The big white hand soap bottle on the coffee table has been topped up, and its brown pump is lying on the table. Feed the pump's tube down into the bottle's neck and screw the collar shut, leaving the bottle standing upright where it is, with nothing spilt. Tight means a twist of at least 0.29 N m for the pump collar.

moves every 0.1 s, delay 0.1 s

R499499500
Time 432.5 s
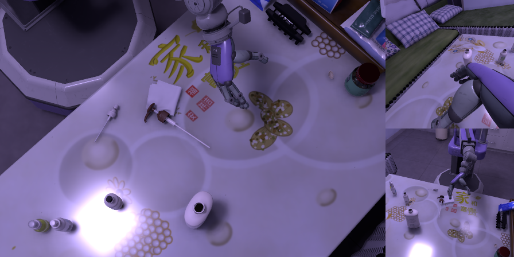C575 R532739344575564486461527412093t515490622i521603619m504605623r487605619l472601598e482704391

Rm500499500
Ri498500500m500485501r500493502l500498501
Ri496500500m500461494r500464501l501481507
Ri495500500m501442477r501441485l504457503
Rm502447465r503437465l509439482
Rm502468470r505459461l509450468
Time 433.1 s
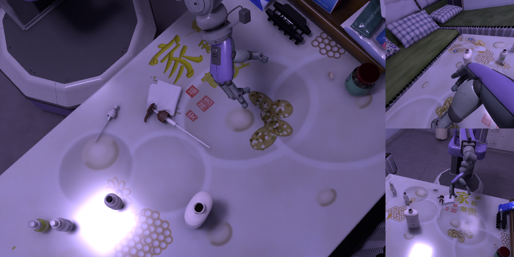C575 R532739344575564486461527412075t515490622i517603619m505558612r487560616l473573605e482703391

Ri499500500r503483470
Rm501497493r501497490l503491483
Rm500499497r500499493l502498494
R498501498499496501500t500504500i500497501l501499497
R496505495498490504500t500507500i500494502l501500498
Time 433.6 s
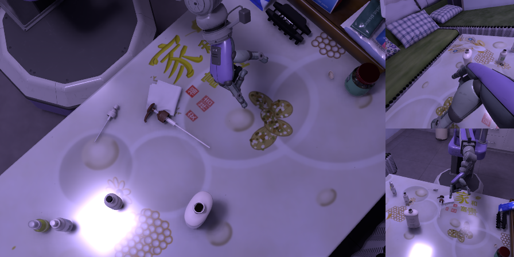C575 R532739344575564486461526412065t515490622i516603619m506537587r491532580l482532572e482703391

R493510491496482507500t500510500i499491503
R490514489494475510500t500511500i499490503
R488517489492470511500t500507500i500496501
R486518490491468512500t500511501i500490502m500499498r500499498l501500499
R483518491489467511500t499500500i500499500m501500500r500500499l501500500
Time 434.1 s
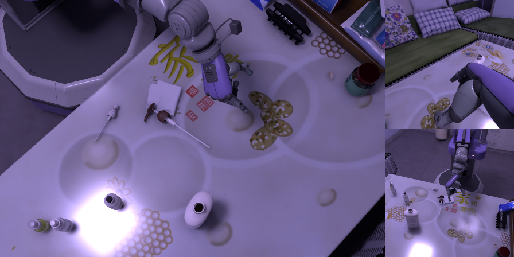C575 R528746341567574506493514401046t515503622i515593622m506536587r491532578l482532570e475707383

R481519492488468510500t500502500i500496501m500500501l500500501
R479520494488468509500i500498500m500500501l500500501
R478521496487467509500t501513499i501484501m500499498r500499497l501500499
R477522497486467508500t500499500i500499500m500501500r500499500l501500500
R476522499485468507500t500499500i500501500m500501500
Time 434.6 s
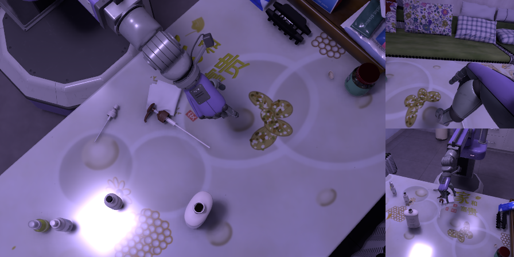C575 R517758338543588521550496413031t515512622i516580623m506536586r491531577l482532569e462715369

R474523501485468506500i499508499m500501501r500500501
R473523502485468505500
R471524504485467504500
R470524505485467503500
R469524506484468502500
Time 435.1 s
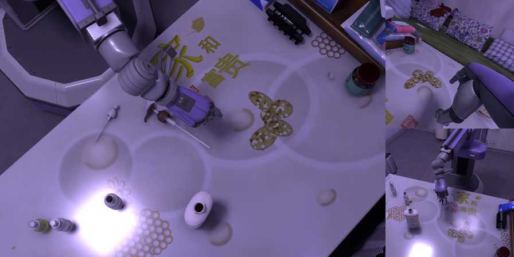C575 R503770339525595516588484454040t515507622i515588622m506537587r491531578l482532570e450724362

R469525507484468501500
R468525508484468500500
R468524509484468500500
R469523509483468499500
R470522509483468499500
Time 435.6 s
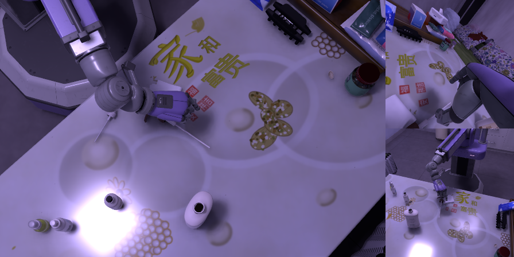C575 R487782343521598500597479511040t515507622i515588622m506537587r491531578l482532570e439733358

R471522509483469499500
R473521509483469498500
R476519508482469498500
R480517507481470497500
R487514505481473497500
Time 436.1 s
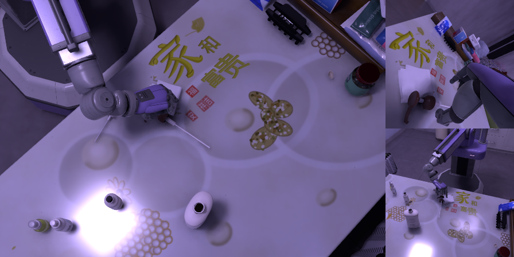C575 R475792346530594484577486563040t515507622i515588622m506537587r491531578l482532570e432740356

R493510503483478497500
R498506501486483498500
R500504500490488499500
R501502500494493500500
hold
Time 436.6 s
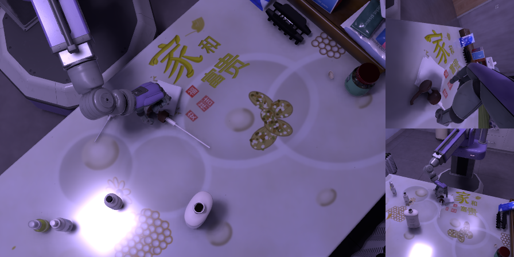C575 R474795347539588474558499582040t515507622i515588622m506537587r491531578l482532570e432741357

R500499500
hold
hold
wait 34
R501508499t500502500i500493501
R502517498t500505500i500489501
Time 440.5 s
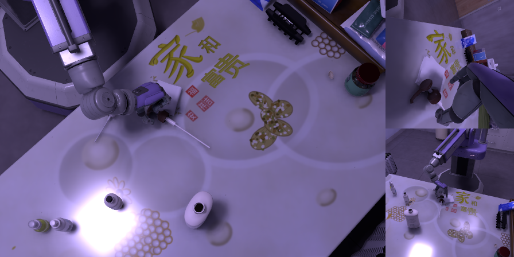C575 R474795347539588473557500582040t515507622i515588622m506537587r491531578l482532570e433742357

R503522497t500509500i500486501
R503521497t500510500i500488500
R503517498
R502512498t500505500i500494500
R501506499t500505500i500493500
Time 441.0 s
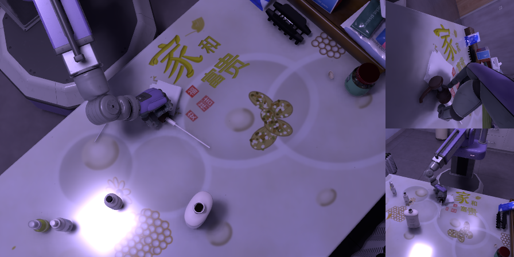C575 R476805345539588473557500582021t515518622i515571623m506537587r491531578l482532570e434750355

Rt500506499i501491499
Rt500508499i501494499
Rt500501500i500499500
Rt501513497i502487498m500499498r500500497l500500499
R499500500500500499500t502525491i504474492m500498496r500499496l501499497
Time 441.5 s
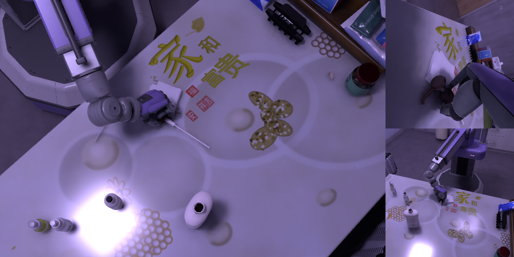C575 R476806345539588473557500582015t515522622i515567623m506537587r491531578l482532570e434750355

Rt504535486i507464486m500498496r500499496l502499496
Rt504535485i507465485m500498496r500499496l502500496
R500499500m500498496r500499496l502500496
Rt504535485i507465485m500499496r500499496l501499496
Rm500499496r500499496l501499496
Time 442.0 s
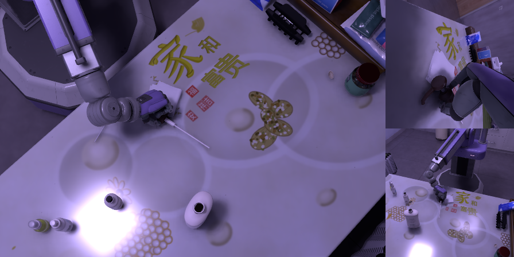C575 R476806345540588473557500582011t515523622i516563622m506534581r492530574l483531565e434750355

Rm500499496r500499496l501499496
R500499500t504536485m500499496r500499496
R500495500502502500500m500499496r500499496l500500498
R500490499504505500500m500499496r500499496l500501498
R500482498507509500500m500499496r500500496
R500475496510512500500
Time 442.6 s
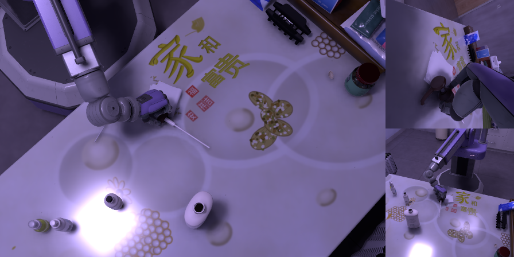C575 R476804345539589475560497580010t515523622i516563622m507532574r492528567l483530558e434748355

R501468491512515500500m500500497r500500497l500501499
R501463487514518500500
R501461483515521500500
R501461480515521500500r500501498
R502462477515521500500
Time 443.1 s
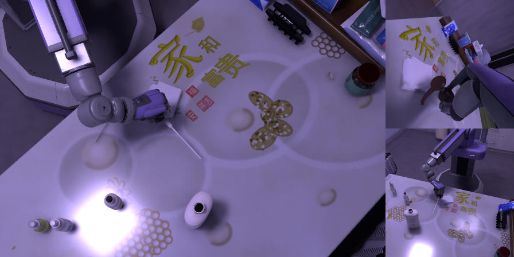C575 R476789341533593483578483560010t515523622i516563622m507532571r492528565l483531556e432739352

R502462476515520500500
R502462474516520499500
R502461473517519499500
R502462472517519499500
R503461471517519499500
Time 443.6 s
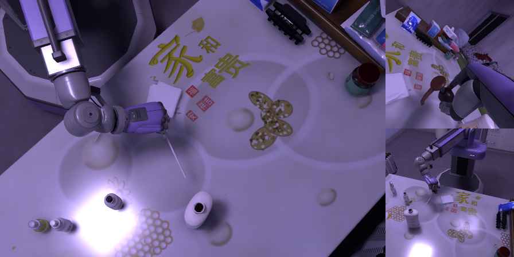C575 R477771329530596499593472524010t515523622i516563622m507532570r492529564l483531556e430726343

R503461470517518499500
R504460469518518498500
R505460467518518498500
R506459466518518498500
R508459465518518498500
